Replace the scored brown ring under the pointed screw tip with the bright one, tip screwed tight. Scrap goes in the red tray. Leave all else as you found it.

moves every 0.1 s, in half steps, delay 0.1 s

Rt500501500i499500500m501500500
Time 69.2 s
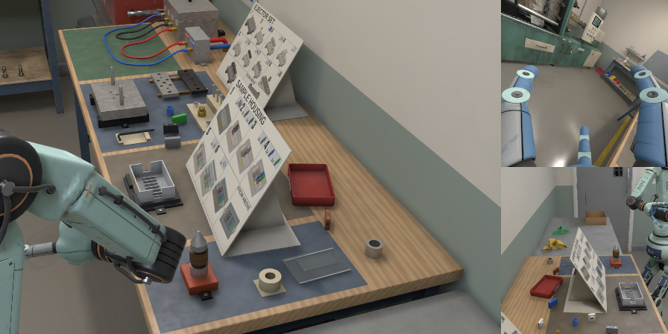C530 R416657467411514544544502590142t500418647i571541647m429541647e432586395

R508502506490502500500t500512500i490494500m510494500
R520506514474504498500
R538512529452508497500t500511499i491495499m509495499
R553516541432516497500t500507499i491495499m509495499
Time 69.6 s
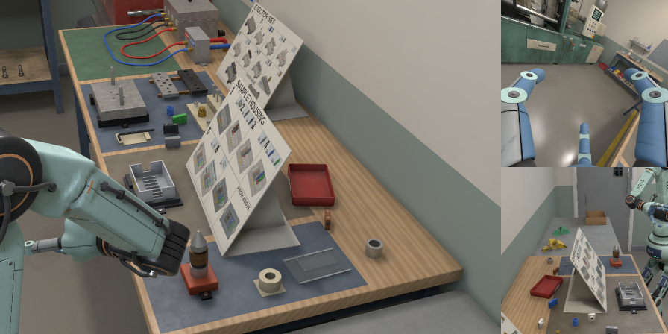C530 R419659469412521543546514588126t500429647i561535647m439535647e432586395

R561520547422524495500t500506500i490495500m510495500
R563520549420528493500t500505500i490494500m510494500
R565520551420534491500t500506500i489494500m511494500
R565522551422542491500t500507500i490494500m510494500
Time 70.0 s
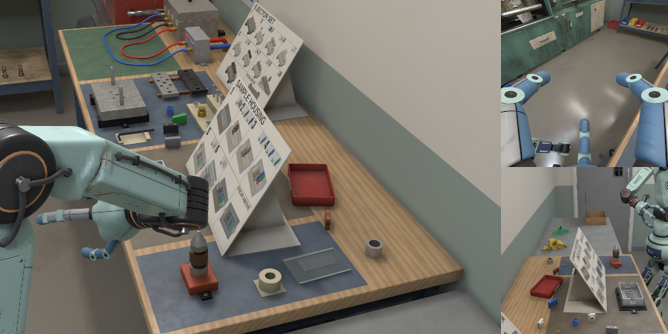C530 R433663479421548538561555557105t500436647i551530647m449529647e435587398

R563520551428546489500t500508500i490494500m510494500
R565520551430550487500t500508500i490494500m510494500
R565522551432556485500t500508500i490494500m510494500
R563522551438560483500t500509500i495497500m505497500
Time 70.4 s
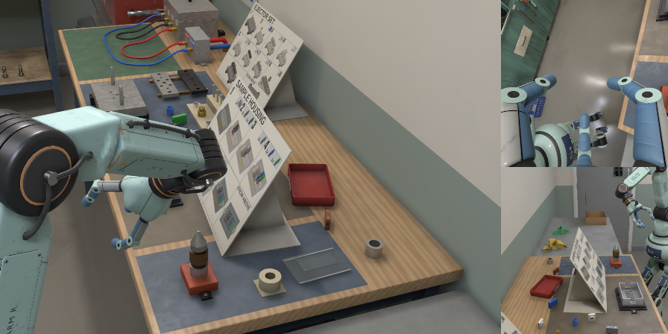C530 R448669490438573530576565497080t500446646i539523647m461523647e440589405

R561522549444562481500t500509500i496497500m504497500
R563522551446566479500t500512500i497498500m503498500
R563522551450568477500t500501500
R561524551456570475500t500509498i485492496m515492496
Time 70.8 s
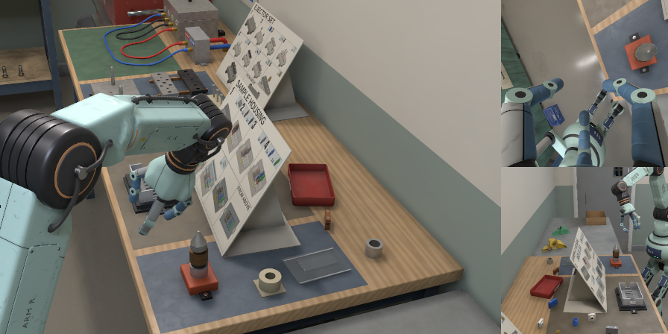C530 R463674501462590519567541438064t500458647i534519647m466519647e444594415

R559526549462572471500t500505500i499499500m501499500
R561528549466574470500t500511498i489494497m511494497
R557538545472570470500t500501501i506503502m494503502
R547552539480560472500
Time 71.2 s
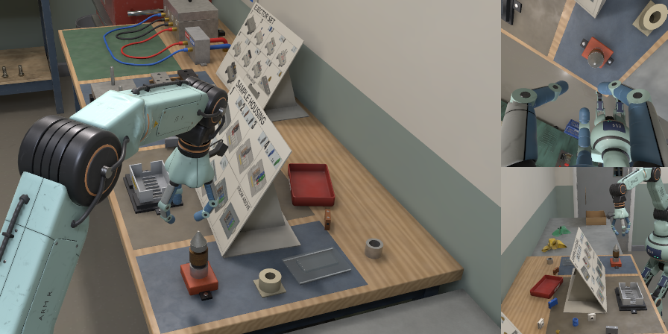C530 R477680512488599506528509404047t500465645i526515645m474515645e447603429

R530556524488540480500
R512550510
R502532500i501501500m499501500
R500514498
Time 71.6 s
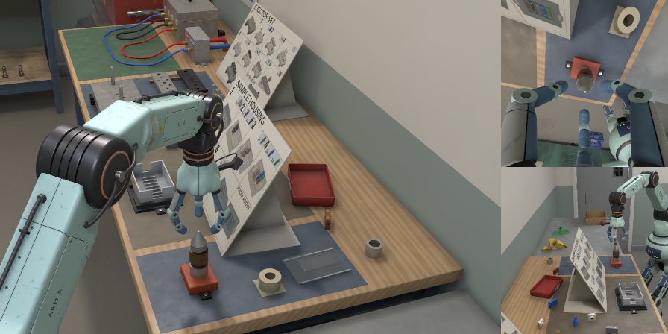C530 R483691516500600500505500400057t500463647i532518647m468518647e449610438

hold
hold
hold
R500512498
R498526496500498500500
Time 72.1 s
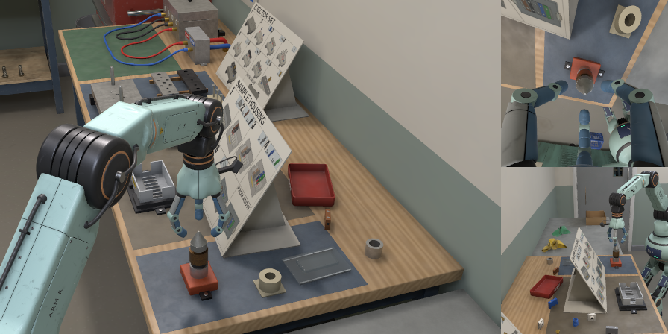C530 R483691516500600500505500400058t500463647i532518647m468518647e449610438

R498538498500496500500
R500542500
R500536500
R500524498
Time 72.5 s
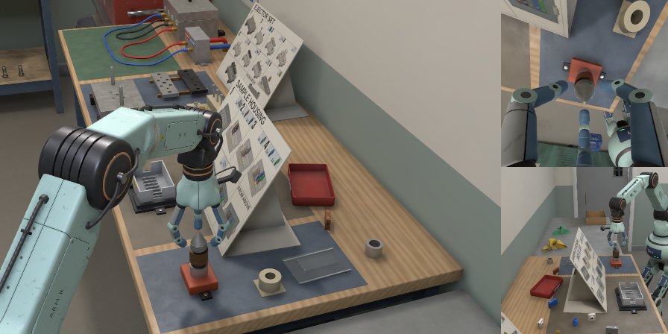C530 R483699516500600500507500400058t500463647i532518647m468518647e450612439

R500512498
R500504500
hold
hold
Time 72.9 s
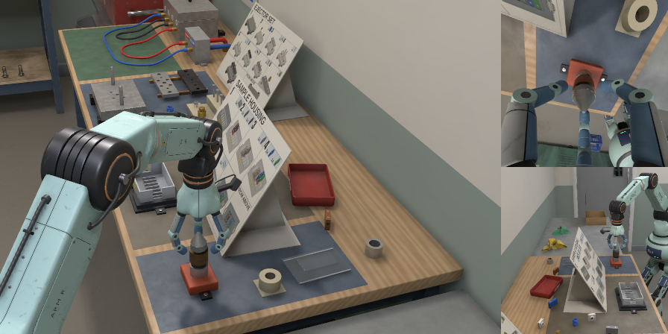C530 R483702515500600500507500400058t500463647i532518647m468518647e450612440

Rt500505500i495497500m505497500
hold
Rt500505500
Rt500505500i495497500m505497500
Rt500505500i495497500m505497500
